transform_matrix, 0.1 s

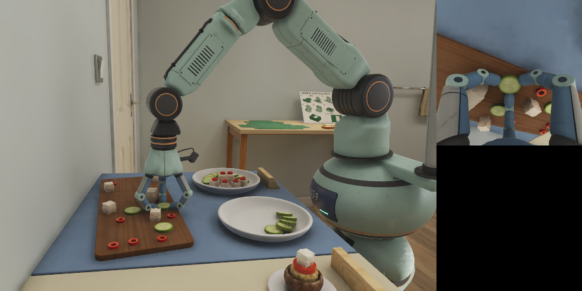R 529 85 11, 1 0 -100, -6 100 0, 33, tips 0 -24 132, 22 13 132, -21 12 132. Base. Camera 525 780 309, -17 -96 -20, -98 17 3
matrix: -0.998 -0.055 0.007 0.529 -0.055 0.998 0.003 0.085 -0.008 0.003 -1.000 0.011; gripper: 0.033; thumb: 0.000 -0.024 0.132; index: 0.022 0.013 0.132; middle: -0.021 0.012 0.132
base: 0.000 0.000 0.000

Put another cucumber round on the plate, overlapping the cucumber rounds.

matrix: -0.998 -0.055 0.007 0.528 -0.055 0.998 0.003 0.085 -0.007 0.003 -1.000 0.019; gripper: 0.018; thumb: 0.000 -0.023 0.131; index: 0.018 0.011 0.130; middle: -0.018 0.011 0.130
